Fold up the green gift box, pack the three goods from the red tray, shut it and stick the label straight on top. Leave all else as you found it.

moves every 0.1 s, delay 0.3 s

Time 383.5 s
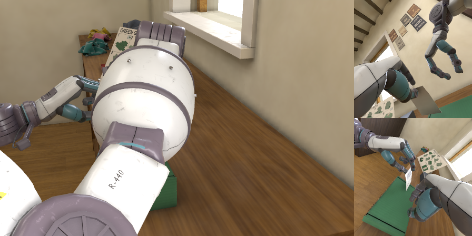C523 R480593449507600505477497597020t522537653i530578655m506578654e470569314 L451590475578545543460589479004t522460653i524424655m508446593e288605474

hold
hold
Lt499500500
hold
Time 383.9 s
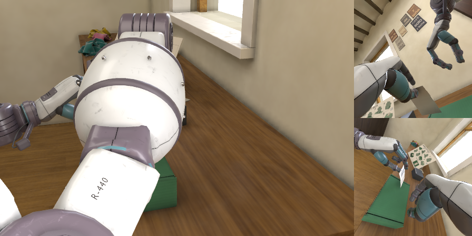C523 R483588443512599507492494599020t522537653i530578655m506578654e469568307 L451590475578545543460589479004t522460653i524424655m508446593e288605474

hold
L499500499
Lt500500501
L500500500
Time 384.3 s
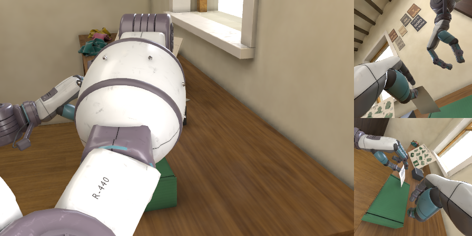C523 R483588444512599507491494599020t522537653i530578655m506578654e469568307 L451590475578545543460589479004t521460653i524424655m508446593e288605474

hold
hold
hold
Lt501500500
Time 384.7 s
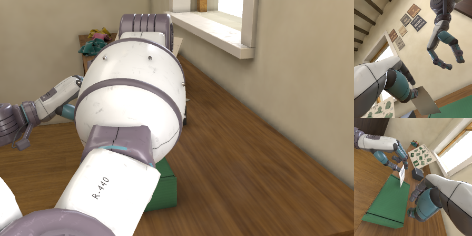C523 R483588444512599507491494599020t522537653i530578655m506578654e469568307 L451590475578545543460589479004t521460653i524424655m508446593e287605474

R495501500500499501500t500499500i500502500m500502500 L500496501
R476506501498495503500t500495500i500505500m500505500 L500483503500502499500
R457510502497492505500t500492500i500508500m500508500 L500472508500504498500
R449512502496491506500t500490500i500510500m500510500 L500475518501508496500
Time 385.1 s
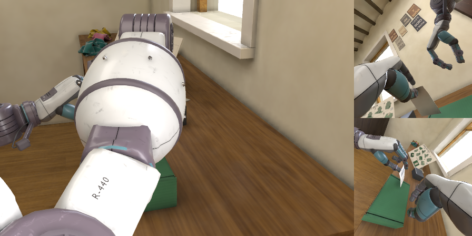C523 R483588444512599507491494599020t522537653i530578655m506578654e469568307 L451590475578545543460589479004t521460654i524424655m508446593e288605474

R448513503496490506500t500489500i500511500m500511500 L500483527502513494500t500500499
R451517506496489505500t500489500i500511500m500511500 L501488531503515493500
R453522510497488504500t500489500i500510500m500510500 L501490528503514493500
R456528514498487502500 L501495516t500501500
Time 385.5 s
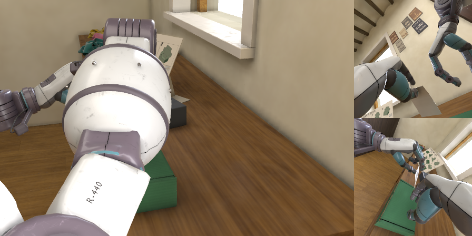C523 R467592444506600504482497598036t521530653i530586655m506586654e468571309 L452581478582543539461590482004t522460654i524424655m508446593e287602482

R462531514500487501500 L501499505500503499500
R477533511500491501500
R492533508
R500534507 Lt499500500
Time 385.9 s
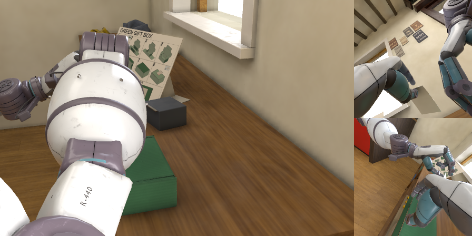C523 R447601448501600500465500594062t521517653i530599655m506599654e465577316 L452577488591534524467594491004t522460653i524424655m508446593e282594493

R501533507
R504526506
R509518504 Lt500500501
R513512504
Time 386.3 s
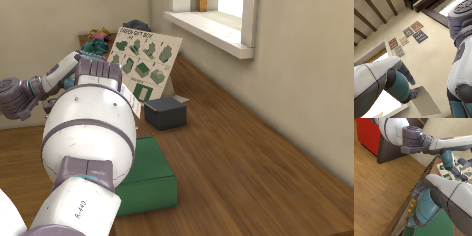C523 R441615452500600500458500591064t521516653i530600655m506600654e461582319 L452576488591534524467594491004t522460653i524424655m508446593e282593493

R515508504
R518503505
R520500505
R521500506
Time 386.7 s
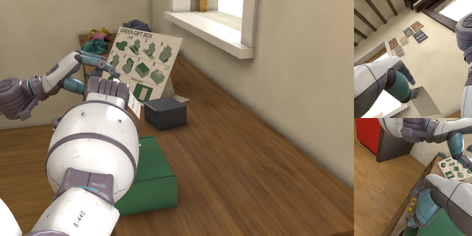C523 R444624454500600500458500591064t521516653i530600655m506600654e459584320 L452576488591534524467594491005t521460654i524424655m508446593e282594493

R521500506
R520500506
R520500505m500501500 Lt501499499
R521500505
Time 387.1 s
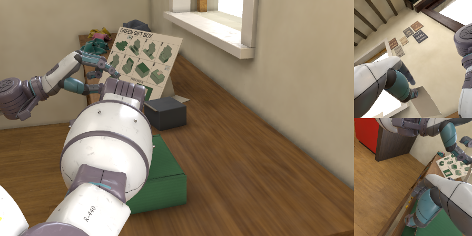C523 R452625456500600500458500591064t522516653i530600655m506600654e461583322 L452577488591534524467594491005t521460654i524424655m508446593e282594493

R519500505
R512500503
Lt500501500
Rt499500499
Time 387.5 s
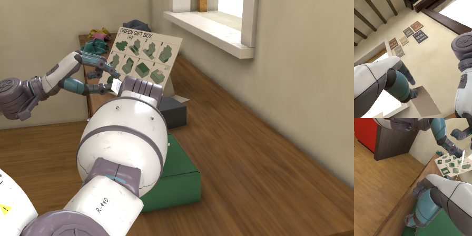C523 R461625458500600500458500591064t522516653i530600655m506600654e463581325 L452577488591534524467594491004t522459653i524424655m508446593e282594493

hold
R500498499t499502500i500498500m500499500
R496485493500502500500t500505500i500495499m500495500
R492468487500504500500t500508501i500492500m500492500 Lt500500501
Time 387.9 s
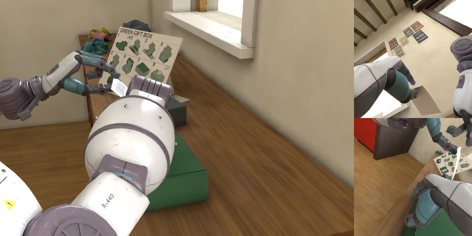C523 R464625459500600500458500591064t522516653i530600655m506601654e464581326 L452577488591534524467594491004t522459653i524424655m508446593e282594493

R495457487500506500500t500510500i500490500m500490500
R504455491500508500500t500509500i500495500m500494500
R519460497500509499500t500503500i500495500m500495500
R530469503501509498500t500502500i500497500m500496500 L500501501
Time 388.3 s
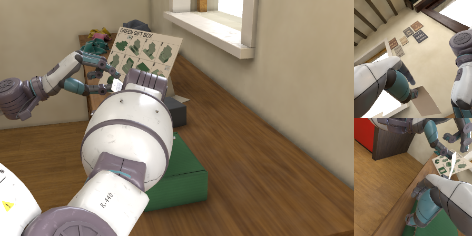C523 R462618457500600500461500592055t521521653i530595655m506596654e465579323 L453577488591534524467594491004t521460653i524424655m508446593e282594493

R538475507501509498500t500502500i500497500m500498500
R542479508501509497500t501515497i499490498m500495499
R543480510501509497500t500501500i500499500m500499500 Lt500500499
R543482511502509496500i500502500 L502500498
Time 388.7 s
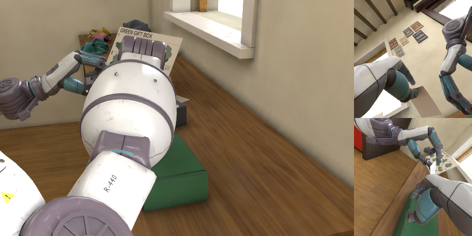C523 R467603454502600501471500596040t521528653i530588655m506589654e469574321 L452576488591534524467594491004t521460654i524424655m508446593e282593493

R543487517502510496500 L514503487498498497500
R542494523502511496500 L528506475495495493500
R542498525503511495500 L537509467493493491500
R540498524503510495500 L539508465494494491500e547531456
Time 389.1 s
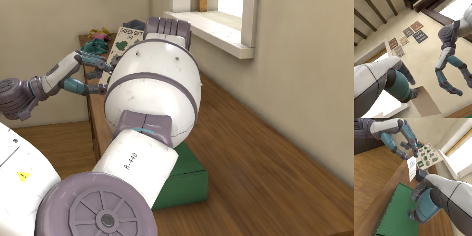C523 R487593459506600502486499599032t522532653i530584654m506586654e473569325 L453577488591534524467594491004t522460653i524424655m508446593e283594493

R526498516502507496500 L536513466496496493500e543521468
L534519469499499496500
L533524470500500498500
L532522472501500498500
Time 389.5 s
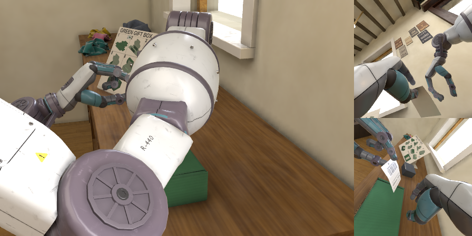C523 R505591469512599504501496600036t521530653i530586654m506586654e475568335 L466580476592526529479596481004t521460653i524424655m508446593e299608476

L521515481t500499501
R501501500 L508506493500501500500
hold
hold
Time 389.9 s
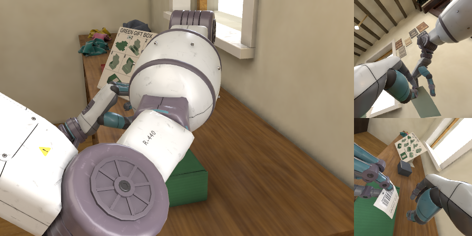C523 R507590470514599504503495600036t521530653i530586654m506586654e475568337 L481588463593521530485597480004t521460653i524424655m508446593e315613467

L499500500
hold
Lt499501499
hold
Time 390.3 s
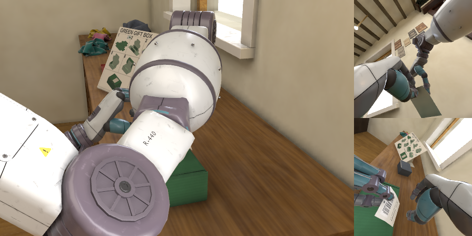C523 R508590471514599504503495600036t521530653i530586654m506586654e475568336 L483590462593521530485597481004t522459654i524424655m508446593e317613466

R500500499
hold
hold
hold
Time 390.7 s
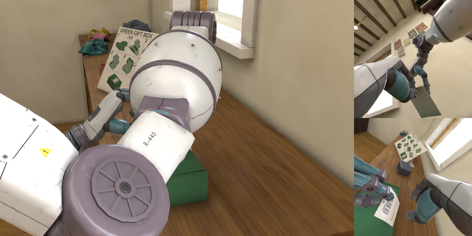C523 R508591470514599505503495600036t521530653i530586654m506586654e475568336 L483590461593521530485597481004t521460653i524424655m508446593e317613466

L499504498498495499500
L498508495496491499500t501500500
L497510492495490499500
L497510493496490499500e505506473
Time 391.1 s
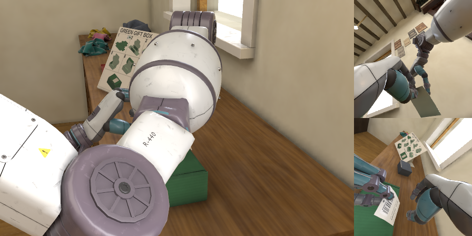C523 R508591470514599505503495600036t521530653i530586654m506586654e475568336 L483590461593521530485597481004t521460653i524424655m508446593e317613466

L498512496
L500514499499497500500t500500501
L500513500
R499502500500499501500 L499511499
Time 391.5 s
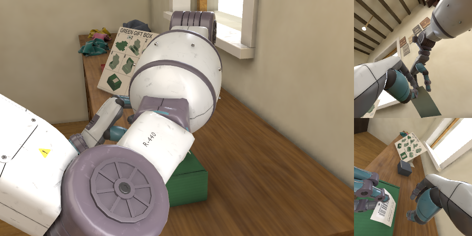C523 R508590470514599505503495600036t521530653i530586654m506586654e475568336 L481593459589521540489596473004t521460653i524424655m508446593e319616454

R492507496499494503500 L496511498t500499500
R485513492498488505500 L493513497499500502500
R482517491497485506500 L492515498499500504500
R481517491497485506500 L493514498499500504500
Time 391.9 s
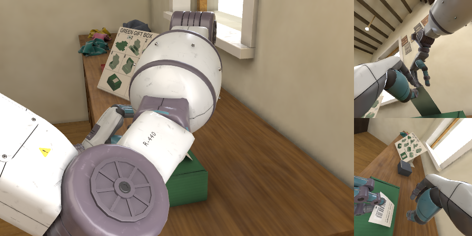C523 R508591470513599505503495600036t521530653i530586654m506586654e475568336 L481599459588521543490596472005t521460654i524424655m508446593e319616453

R481518492497486506500 L495513499498500505500
R483519492497489505500 L496512499498500506500t500500499
R485519494498494503500 L498510499498500507500
R487520496499498502500 L499509499498500507500e495501493
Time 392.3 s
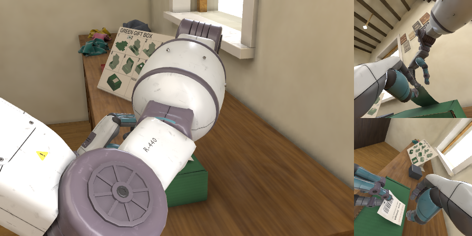C523 R500597467505600503484498599036t521530653i530586654m506586654e475568335 L478605458587525542487595471004t521460654i524424655m508446593e315616452

R491520497 L499508499498500506500e496501495
R495518498 L499506500499501505500e496501495
R499515500 Le498500496
R500514500
